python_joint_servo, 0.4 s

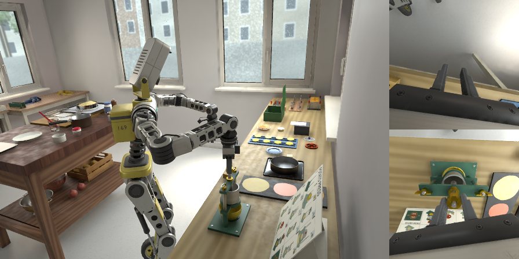R joints 75 78 -67 104 -91 98 -138, 397 -407 253, 1 1 -100, 29 96 1, 29. L joints 71 48 -83 99 77 -84 20, 450 220 127, 0 0 -100, 52 86 0, 28. Torso joints 459. Base. Camera 149 -1381 807, 11 93 -35, 99 -14 -6
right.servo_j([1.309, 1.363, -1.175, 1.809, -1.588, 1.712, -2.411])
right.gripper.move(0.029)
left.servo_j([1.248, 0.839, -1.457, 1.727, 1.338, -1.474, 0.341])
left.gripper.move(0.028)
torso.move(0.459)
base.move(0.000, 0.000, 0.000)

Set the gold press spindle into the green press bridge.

right.servo_j([1.295, 1.365, -1.182, 1.809, -1.595, 1.691, -2.413])
right.gripper.move(0.001)
left.servo_j([1.248, 0.839, -1.457, 1.726, 1.338, -1.474, 0.341])
